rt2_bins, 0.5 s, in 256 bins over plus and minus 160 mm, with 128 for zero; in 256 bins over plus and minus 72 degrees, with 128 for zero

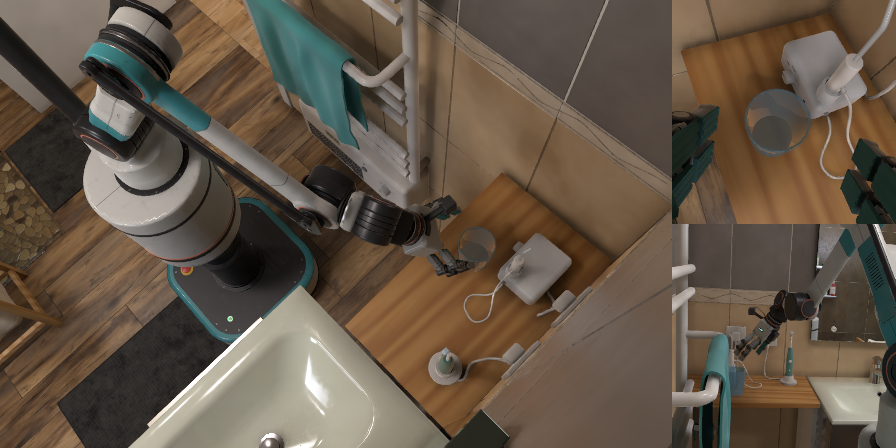R 384 -652 170, 49 -33 -80, -56 -83 0, 106. Camera 65 -864 1316, 14 34 -93, 72 -68 -14

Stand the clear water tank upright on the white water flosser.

0 146 120 107 128 128 131 29
